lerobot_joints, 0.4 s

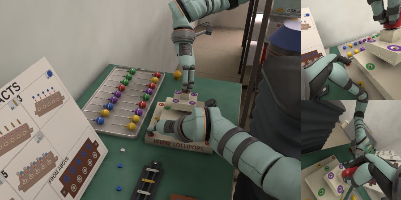R joints 40 44 -51 111 99 -78 -12, 359 -74 953, -1 -2 -100, -6 100 -2, 17, tips 12 25 104, 19 55 104, 5 54 104. L joints 21 28 -54 96 31 -42 72, 398 6 833, -8 -54 -84, -98 20 -4, 81, tips 14 11 103, 20 -88 105, 7 -89 105. Torso joints 355. Base. Camera 403 713 1398, 6 -84 -54, -100 -8 2
{"right_j1.pos": 40.3, "right_j2.pos": 43.8, "right_j3.pos": -50.5, "right_j4.pos": 110.8, "right_j5.pos": 99.3, "right_j6.pos": -77.7, "right_j7.pos": -12.2, "right_grip.pos": 21, "right_thumb_x.pos": 11.5, "right_thumb_y.pos": 25.1, "right_thumb_z.pos": 103.6, "right_index_x.pos": 19.3, "right_index_y.pos": 55.0, "right_index_z.pos": 104.4, "right_middle_x.pos": 4.9, "right_middle_y.pos": 53.9, "right_middle_z.pos": 104.1, "left_j1.pos": 21.4, "left_j2.pos": 28.3, "left_j3.pos": -53.6, "left_j4.pos": 96.2, "left_j5.pos": 30.9, "left_j6.pos": -41.6, "left_j7.pos": 71.8, "left_grip.pos": 100, "left_thumb_x.pos": 14.3, "left_thumb_y.pos": 11.4, "left_thumb_z.pos": 103.0, "left_index_x.pos": 20.0, "left_index_y.pos": -87.9, "left_index_z.pos": 104.7, "left_middle_x.pos": 6.6, "left_middle_y.pos": -88.8, "left_middle_z.pos": 104.9, "t1.pos": 355.1, "forward.pos": 0.0, "left.pos": 0.0, "turn_left.pos": 0.0}

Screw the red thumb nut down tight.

{"right_j1.pos": 28.6, "right_j2.pos": 39.2, "right_j3.pos": -47.5, "right_j4.pos": 126.2, "right_j5.pos": 57.3, "right_j6.pos": -87.7, "right_j7.pos": 53.3, "right_grip.pos": 3, "right_thumb_x.pos": 15.4, "right_thumb_y.pos": 41.2, "right_thumb_z.pos": 97.9, "right_index_x.pos": 18.4, "right_index_y.pos": 47.9, "right_index_z.pos": 102.5, "right_middle_x.pos": 4.4, "right_middle_y.pos": 47.1, "right_middle_z.pos": 101.4, "left_j1.pos": 21.4, "left_j2.pos": 28.1, "left_j3.pos": -53.6, "left_j4.pos": 95.6, "left_j5.pos": 30.8, "left_j6.pos": -41.2, "left_j7.pos": 71.7, "left_grip.pos": 100, "left_thumb_x.pos": 12.9, "left_thumb_y.pos": 11.0, "left_thumb_z.pos": 103.5, "left_index_x.pos": 20.0, "left_index_y.pos": -88.4, "left_index_z.pos": 104.5, "left_middle_x.pos": 4.6, "left_middle_y.pos": -90.0, "left_middle_z.pos": 104.9, "t1.pos": 354.8, "forward.pos": 0.1, "left.pos": 0.0, "turn_left.pos": 0.0}
